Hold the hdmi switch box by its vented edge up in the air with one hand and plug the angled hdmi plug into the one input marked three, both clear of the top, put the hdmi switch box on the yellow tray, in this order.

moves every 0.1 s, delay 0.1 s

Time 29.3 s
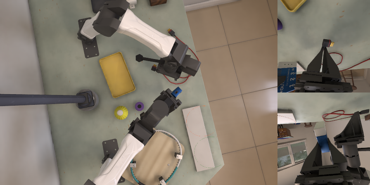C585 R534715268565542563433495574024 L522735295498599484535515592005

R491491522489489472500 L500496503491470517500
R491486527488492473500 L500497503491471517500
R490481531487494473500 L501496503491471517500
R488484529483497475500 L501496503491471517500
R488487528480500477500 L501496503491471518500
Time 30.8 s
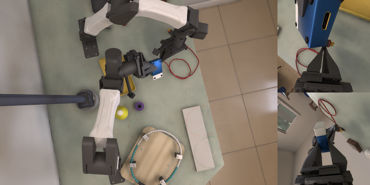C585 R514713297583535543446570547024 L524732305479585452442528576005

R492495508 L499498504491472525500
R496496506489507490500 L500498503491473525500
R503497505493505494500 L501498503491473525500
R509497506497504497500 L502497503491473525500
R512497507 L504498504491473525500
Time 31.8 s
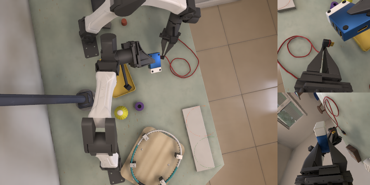C585 R514713302590531531458581540024 L528729310481568429405505531005

L512487508490473518500
L512487508490473518500
L513486508490473518500
L513485508491473517500
R503498504500501499500 L514485509491473515500
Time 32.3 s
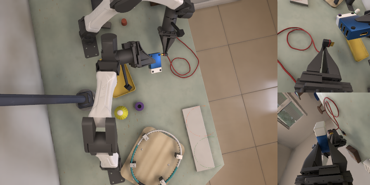C585 R514713302590531531458581540024 L530729313487558420401485505005

L513486508492474514500
L503488498492479512500
L492491487493485510500
L487492481
L487493481
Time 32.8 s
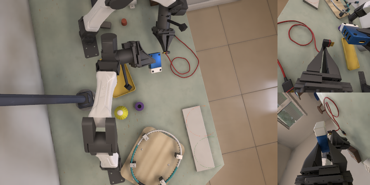C585 R514713302590531531458581540024 L529728314496551414406468485005

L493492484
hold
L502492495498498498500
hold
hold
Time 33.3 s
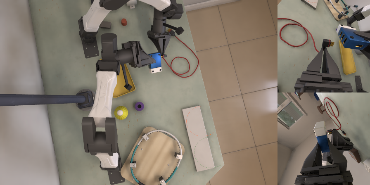C585 R514713302590531531458581540024 L526728310497550414408465483005

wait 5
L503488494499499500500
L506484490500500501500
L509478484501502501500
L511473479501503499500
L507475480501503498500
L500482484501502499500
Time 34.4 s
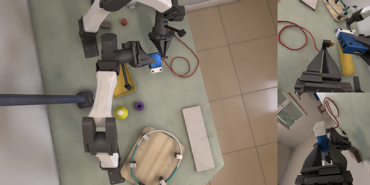C585 R514713302590531531458581540024 L528726306494551414408464485005

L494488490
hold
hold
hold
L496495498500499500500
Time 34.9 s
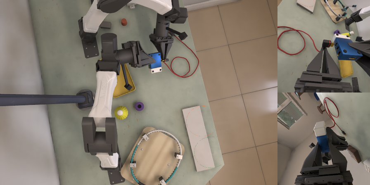C585 R514713302590531531458581540024 L527723303493551414408464486005

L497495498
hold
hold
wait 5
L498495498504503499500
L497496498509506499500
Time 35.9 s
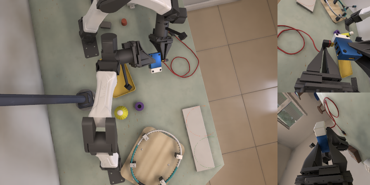C585 R514713302590531531458581540024 L527723303493551414408463485005

L497496498511507499500
L499494498512508498500
L500494498
L499495499508505499500
hold
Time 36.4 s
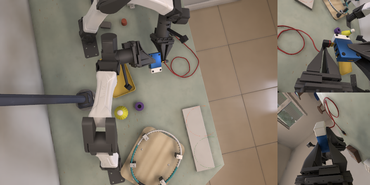C585 R514713302590531531458581540024 L527723303489558419407465487005

hold
hold
hold
hold
hold
hold
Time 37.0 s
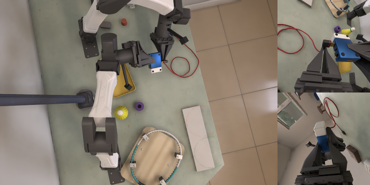C585 R514713302590531531458581540024 L526723303487560421408464488005

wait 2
R502497502 L499495499501502498500
R502496501499500498500 L497496499500502498500
R502495501 L496496499
L495496498500503499500
R504497501500501499500 L493496497499503500500
R506499500 L489495495498504502500
R512502499501503500500 L482492492497505505500
R517506498501504501500 L475489489496507507500
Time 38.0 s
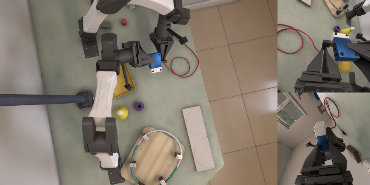C585 R514712302590531531458582539024 L525723303486559421408464489005

R518507498 L472488488496507507500
R518507497 L471487487496508508500
hold
hold
R519507497501504501500 L468486487497509509500
R521508496500505501500 L466484487498510510500
R522509496 L464483485495509510500
R524509495 L464484484492509509500
R522508496 L466485485493508509500
R519507496 L469486486495508509500
R519506497501504501500
L470486487496508509500
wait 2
R525502496501505501500 L465478485497511510500
R532499494501506502500 L459470482497513510500
R541501492500507502500 L452464477492514510500
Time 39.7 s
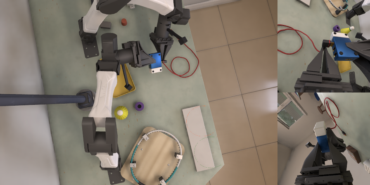C585 R515712302590531530458582539024 L525722302485559421407464490005

R549503489500509503500 L446460473488514510500
R550504488499509503500 L446462472488516507500
R548504488 L450464473489518504500
R547504488 L454466475491521501500
R548503488499509503500 L458466476493524498500
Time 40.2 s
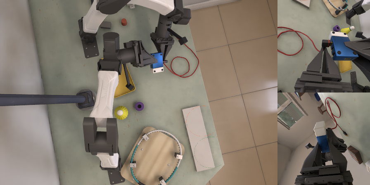C585 R517712301590532529458582540024 L525721302486559421406467492005

R548503487 L460464475494524497500
R549505486 L457462474493523499500
R547509485498509503500 L447460472490518507500
R543510486 L442459472488513513500
R531503491498505503500 L451465479490507516500
